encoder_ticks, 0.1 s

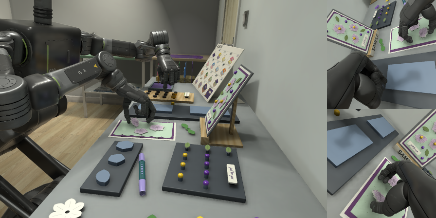R joints 81 41 -77 125 45 -77 60, 470 -66 22, 4 3 -100, 92 40 5, 50, tips 15 14 125, 24 79 125, 7 79 125, -10 40 66, -21 39 59. L joints 85 48 -65 110 79 -68 12, 512 118 93, 1 -3 -100, -66 75 -3, 0, tips 21 -44 80, 17 -48 124, 7 -44 74, -10 -40 66, -22 -39 60. Torso joints 179. Base. Camera 763 -785 325, -26 91 -32, 96 28 3
2970,2511,1173,3468,2559,1176,2729,50,15,14,125,24,79,125,7,79,125,-10,40,66,-21,39,59,3020,2589,1307,3302,2942,1269,2179,0,21,-44,80,17,-48,124,7,-44,74,-10,-40,66,-22,-39,60,179,0,0,2048

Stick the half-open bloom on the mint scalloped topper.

2941,2538,1197,3474,2551,1215,2772,50,15,14,125,24,79,125,7,80,125,-10,40,66,-21,39,59,3004,2582,1311,3329,2912,1297,2223,0,21,-45,81,17,-47,124,7,-44,74,-10,-39,67,-22,-38,60,179,0,0,2048
